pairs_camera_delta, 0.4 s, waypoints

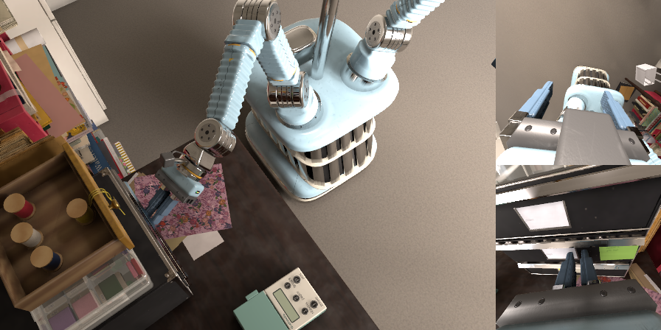R -213 113 965, -63 77 6, -72 -62 31, 14. L 660 -274 1073, 2 43 90, -84 50 -22, 94. Camera 1026, -2 -43 -90

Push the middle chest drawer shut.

R: position x=-3 y=+2 z=-1 rotation rx=+0.0 ry=-0.1 rz=+0.1 grip=+1
